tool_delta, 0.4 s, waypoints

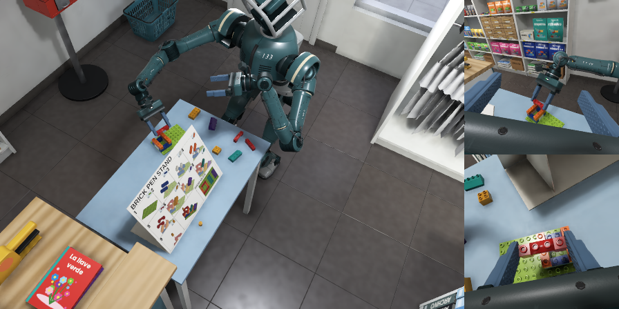R -242 1347 990, 49 69 -53, -74 1 -67, 62. L -23 1084 1014, -98 20 3, 9 31 95, 110. Base. Camera 1447, 4 84 54, 100 -5 0

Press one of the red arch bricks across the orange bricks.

R477521504503499497490 L500500500500500500500 B500500500
